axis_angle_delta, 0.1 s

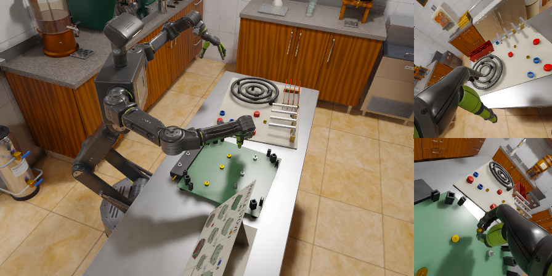R 577 -209 984, 0 0 -100, 15 99 0, 9, tips 15 34 124, 24 58 125, 6 58 125, -10 43 56, -22 42 51. L 437 277 1168, 0 0 -100, -100 0 0, 96, tips 15 12 123, 21 -106 124, 4 -106 125, -13 -107 122, -28 -104 102. Base. Camera 426 -1293 1948, 0 76 -65, 100 3 3

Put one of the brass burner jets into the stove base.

right position: -2.6 -3.2 -0.1; rotation: 0.00 0.01 1.00 10.0; gripper: 0.0; thumb: 0.1 1.2 -0.3; index: -0.1 -0.7 -0.2; middle: 0.0 -0.6 -0.2; ring: 0.0 0.0 0.0; little: 0.0 0.0 0.0
left position: 0.0 -0.1 0.0
base: 0.0 0.0 0.0
